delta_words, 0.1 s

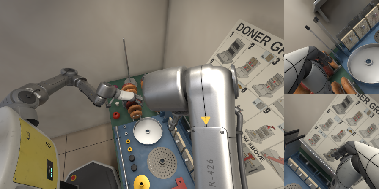R 126 388 233, 0 100 0, 88 0 47, 104, tips 9 -10 133, 25 112 135, 7 113 135, -11 113 131. L -91 730 537, 17 98 9, -98 18 -10, 103, tips 9 9 133, 25 -111 135, 6 -111 135, -11 -112 132. Base. Camera 899, -3 75 66, 100 4 0

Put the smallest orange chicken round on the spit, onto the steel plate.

R right 0 tipaway 0t500500500m500500500r500500500 L right 2 down 13 near 7 tipnear 2 ccw 7 tipright 4 close 1t500500500i500500500m500500500r500500500 B500500500
